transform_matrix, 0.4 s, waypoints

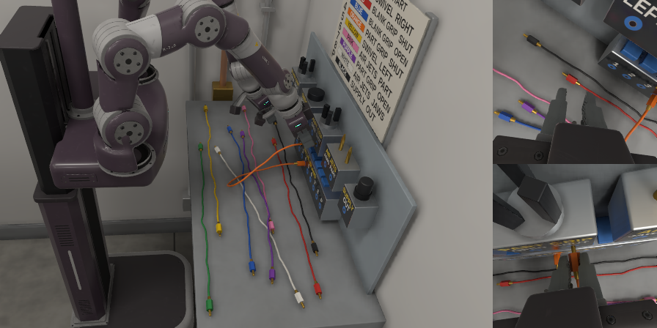R 537 -60 181, 53 2 -85, 5 -100 0, 15. L 466 133 131, 46 20 -86, 40 -92 0, 24. Base. Camera 175 -955 888, 16 74 -65, 99 -13 9
right matrix: 0.847 0.048 0.529 0.537 0.043 -0.999 0.023 -0.060 0.530 0.003 -0.848 0.181; gripper: 0.015
left matrix: 0.790 0.402 0.463 0.466 0.348 -0.916 0.200 0.133 0.505 0.003 -0.863 0.131; gripper: 0.024
base: 0.000 0.000 0.000

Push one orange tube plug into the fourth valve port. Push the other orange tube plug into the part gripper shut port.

right matrix: 0.845 0.060 0.532 0.549 0.052 -0.998 0.030 -0.060 0.533 0.002 -0.846 0.183; gripper: 0.000
left matrix: 0.790 0.402 0.462 0.466 0.348 -0.916 0.200 0.133 0.504 0.003 -0.864 0.130
